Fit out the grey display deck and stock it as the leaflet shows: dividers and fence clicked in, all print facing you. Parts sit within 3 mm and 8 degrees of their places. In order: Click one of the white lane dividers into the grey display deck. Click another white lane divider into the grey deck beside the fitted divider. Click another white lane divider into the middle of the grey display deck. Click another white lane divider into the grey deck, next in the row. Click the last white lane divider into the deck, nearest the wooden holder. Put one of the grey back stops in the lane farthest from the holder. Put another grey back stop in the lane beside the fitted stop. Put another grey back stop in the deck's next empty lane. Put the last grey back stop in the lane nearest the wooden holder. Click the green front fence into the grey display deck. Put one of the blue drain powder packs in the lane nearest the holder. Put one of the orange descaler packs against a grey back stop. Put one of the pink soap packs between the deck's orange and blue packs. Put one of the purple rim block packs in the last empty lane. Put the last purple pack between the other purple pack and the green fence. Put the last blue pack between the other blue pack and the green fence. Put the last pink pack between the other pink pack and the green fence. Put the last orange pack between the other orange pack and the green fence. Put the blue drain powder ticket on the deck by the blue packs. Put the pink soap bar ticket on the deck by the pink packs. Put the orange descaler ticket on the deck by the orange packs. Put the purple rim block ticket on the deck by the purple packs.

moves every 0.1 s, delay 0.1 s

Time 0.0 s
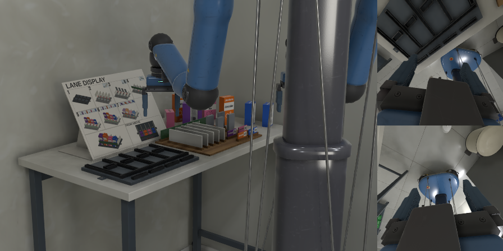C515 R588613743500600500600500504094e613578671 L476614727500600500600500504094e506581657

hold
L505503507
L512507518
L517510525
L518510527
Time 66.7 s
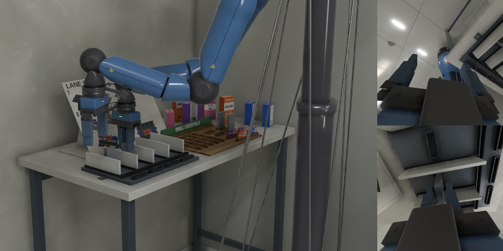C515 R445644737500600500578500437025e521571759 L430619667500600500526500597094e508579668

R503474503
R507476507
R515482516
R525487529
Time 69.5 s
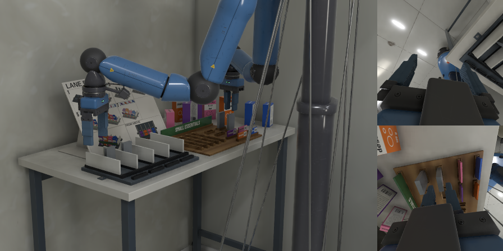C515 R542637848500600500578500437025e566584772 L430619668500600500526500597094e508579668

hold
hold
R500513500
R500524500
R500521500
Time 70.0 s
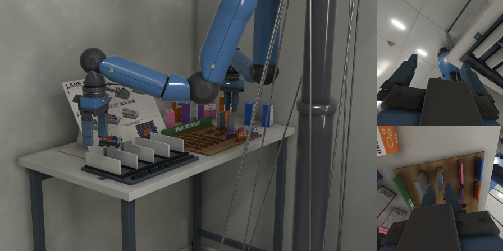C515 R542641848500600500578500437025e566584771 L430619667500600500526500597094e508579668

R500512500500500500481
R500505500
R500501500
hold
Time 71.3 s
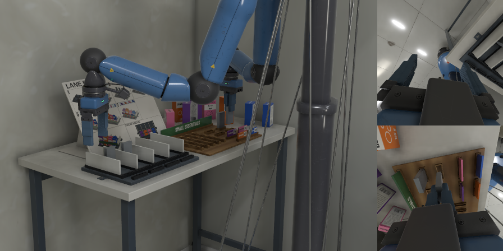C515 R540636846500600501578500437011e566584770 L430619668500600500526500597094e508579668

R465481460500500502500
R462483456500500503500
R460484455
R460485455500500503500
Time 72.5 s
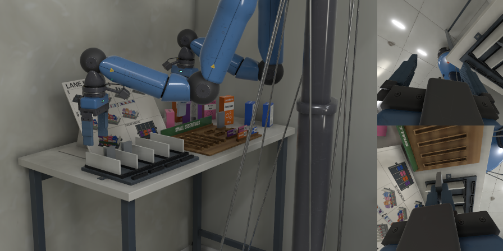C515 R488615785492600504579509440011e565584772 L430619667500600500526500597094e508579668

R458497454500498499500
R459502456500498498500
R464510462499499498500
R469518468498501497500
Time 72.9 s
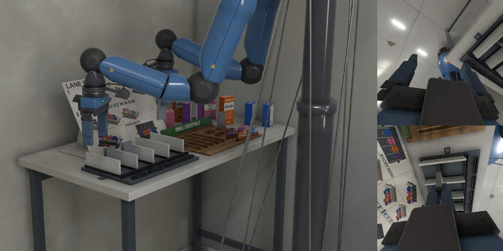C515 R470615765494600504581507442011e547582770 L430619667500600500526500597094e508579668

R474530473497502497500
R478539478497503497500
R484539486498503498500
R490534492498502500500
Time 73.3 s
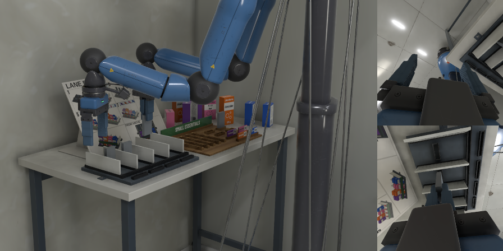C515 R461627755500600502579501439011e539579767 L430619667500600500526500597094e508579668

R495523496499501500500
R499513499
R500506500
hold
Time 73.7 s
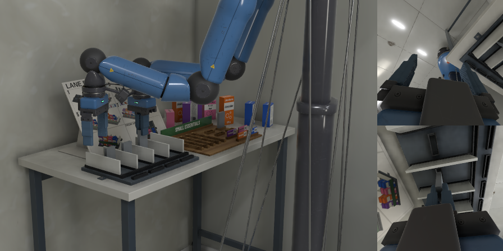C515 R458638753501600500578500438011e536579767 L430619667500600500526500597094e508579668

hold
R500505501
R500511501
R500513500
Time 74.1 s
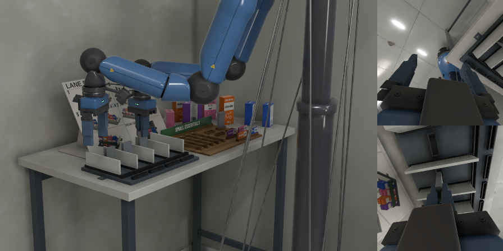C515 R458640753501600500578500438011e536579767 L430619667500600500526500597094e508579668

R500513500500501501500
R500510500
R501506500500500500500
hold
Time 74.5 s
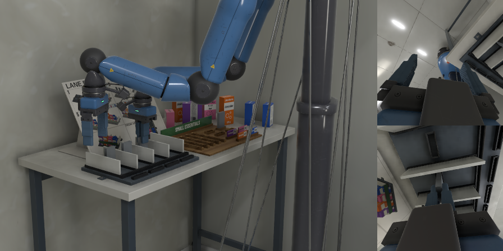C515 R458645753500600500578500437011e536579767 L430619667500600500526500597094e508579668

hold
hold
R501502500500500499514
hold
R501502500500500500500
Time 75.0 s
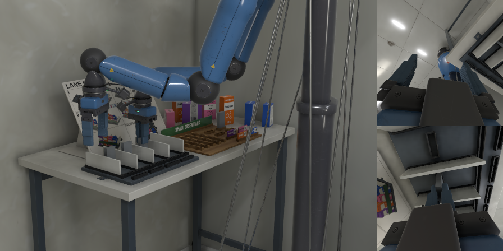C515 R458645753500600500578500437011e536578767 L430619667500600500526500597094e508579668

hold
hold
hold
R500493500
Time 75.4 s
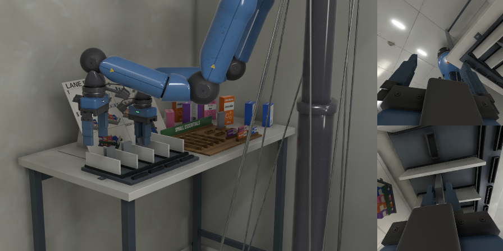C515 R458646753500600500578500437025e536579767 L430619667500600500526500597094e508579668

R500480500
R502474503
R506477507
R513482516
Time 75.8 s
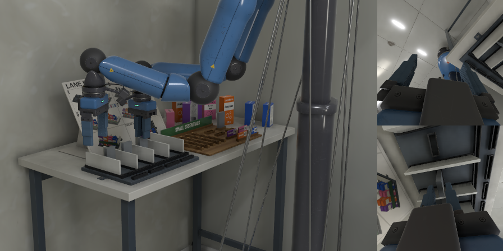C515 R458637754500600500578501437025e538579767 L430619667500600500526500597094e508579668

R521486528
R528490538
R533494545
R537496549
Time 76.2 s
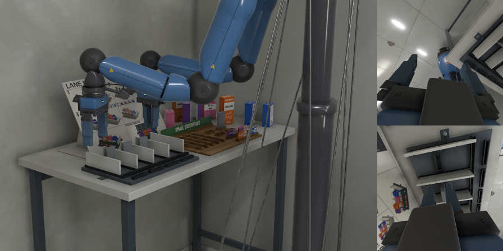C515 R468631767500600500578500437025e550582772 L430619667500600500526500597094e508579668

R537497550
R537499550
R537499549
R537499549
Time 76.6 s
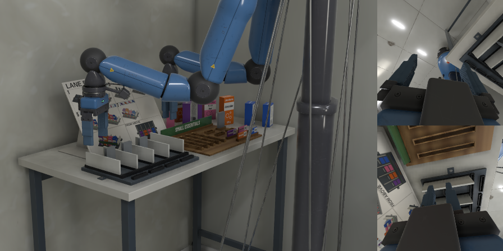C515 R485630790500600500578500437025e563584773 L430619667500600500526500597094e508579668

R537500549
R537500550
R536500550
R537500550
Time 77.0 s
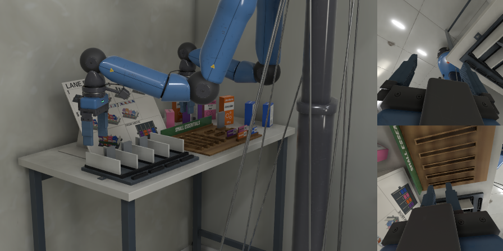C515 R501630812499600500578500437025e568584770 L430619667500600500526500597094e508579668

R537500550
R537501550
R537502551
R536504549
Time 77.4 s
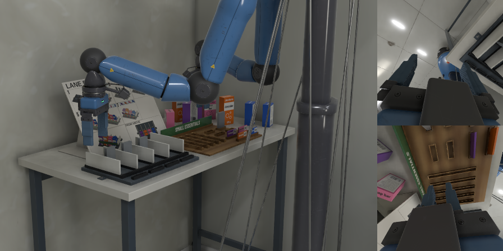C515 R517630834499600500578500437025e565584772 L430619667500600500526500597094e508579668

R535506547
R529508540
R521512529
R513513517
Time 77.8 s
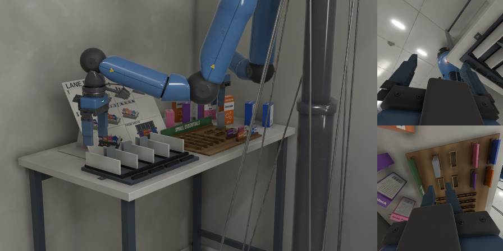C515 R529632851499600500578500437025e562583779 L430619668500600500526500597094e508579668

R505511508
R501507503
hold
hold
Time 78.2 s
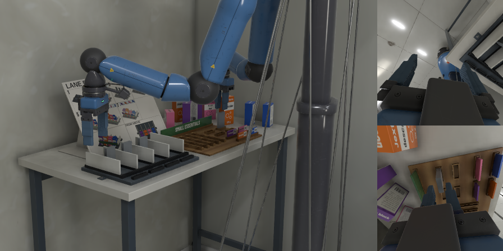C515 R533637856500600500578500437025e562583781 L430619667500600500526500597094e508579668

hold
hold
R500512500
R500523500
R500521499
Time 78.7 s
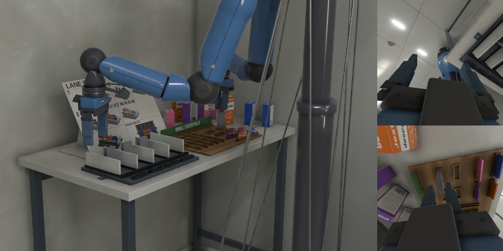C515 R533641856500600500578500437025e562583781 L430619667500600500526500597094e508579668

R500513500500500500481
hold
R500501500
hold
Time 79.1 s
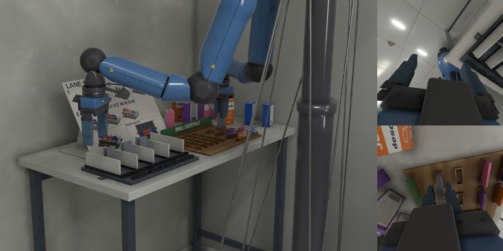C515 R533646856500600500578500437025e562583781 L430619667500600500526500597094e508579668

hold
hold
R500498500
R500489500
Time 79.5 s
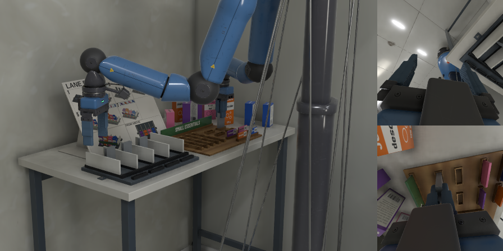C515 R533646856500600500578500437011e562583781 L430619667500600500526500597094e508579668

R500479499
R497475495
R492475489
R484476477500500501500
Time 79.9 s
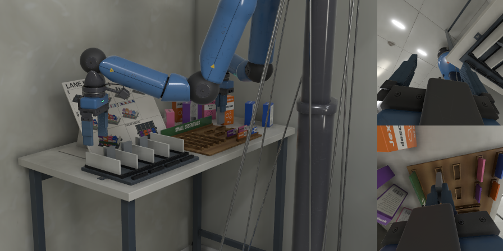C515 R532638855500600501578500437011e562583780 L430619668500600500526500597094e508579668

R476478466500500502500
R470479458500500502500
R467480454501500502500
R466482453501500503500
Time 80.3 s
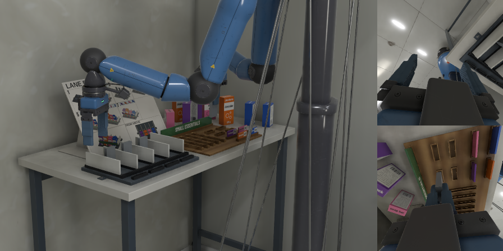C515 R522628841498600501578502437011e565584773 L430619668500600500526500597094e508579668

R466483452500501503500
R467484452500501503500
R466485452500500503500
R465487452500500503500
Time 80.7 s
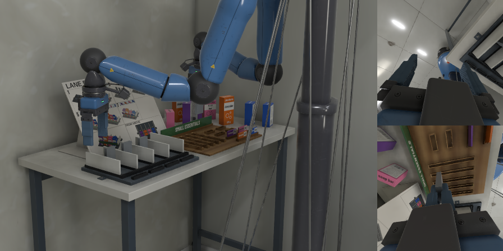C515 R507620820495600504577506437011e570583768 L430619667500600500526500597094e508579668

R465487452501500503500
R465489451
R464491451500499501500
R465496452
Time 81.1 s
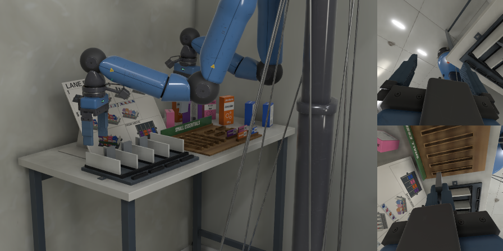C515 R493615798492599506577510437011e569584771 L430619667500600500526500597094e508579668

R466502455499499499500
R471510462498499497500
R476519469498499496500
R480531475497500497500
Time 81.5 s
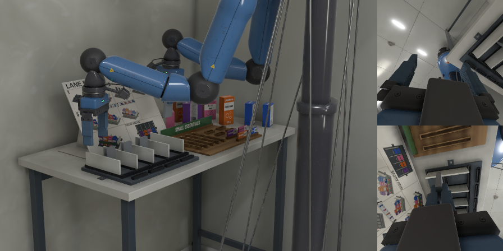C515 R479616779494600505578508438011e557583772 L430619667500600500526500597094e508579668

R483540479496500497500
R488539486497500498500
R493533492498501499500
R497523497
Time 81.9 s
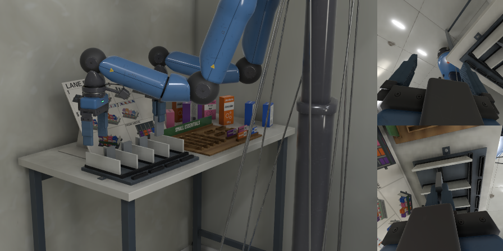C515 R471631769500600501578501438011e551582771 L430619667500600500526500597094e508579668

R499513499499500500500
hold
R500501500
hold
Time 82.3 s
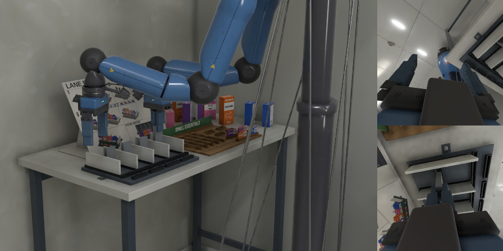C515 R470638768500600500578500437011e550582771 L430619667500600500526500597094e508579668

hold
R500506500
R501512500501500500500
R501513500
R500513500
